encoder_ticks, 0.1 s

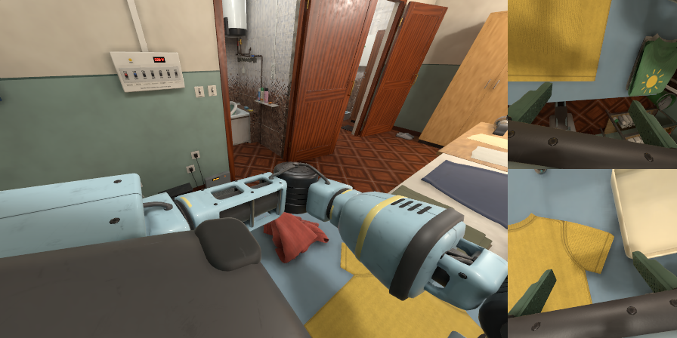R joints 104 44 -83 105 66 -82 61, 562 -208 930, 34 0 -94, 0 -100 0, 110. L joints 105 10 -80 106 87 -79 91, 370 -96 971, -10 -35 -93, -5 -93 36, 110. Torso joints 428. Base. Head 58 33. Camera 150 75 1357, 44 71 -55, 85 -53 0
3236,2545,1102,3240,2797,1111,2746,110,3241,2164,1138,3259,3042,1144,3081,110,428,0,0,2048,2707,2427

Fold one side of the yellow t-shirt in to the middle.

3237,2545,1103,3240,2797,1111,2746,110,3273,2111,1082,3256,3022,1147,3108,110,427,0,0,2048,2707,2427
